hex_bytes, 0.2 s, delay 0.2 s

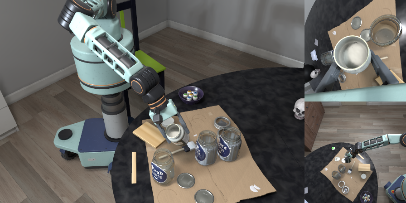R 59 701 681, 47 82 -32, -88 44 -15, 62. Camera 861, -3 62 78, 100 5 0

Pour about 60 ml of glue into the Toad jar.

84D8107B18FC7158EE467
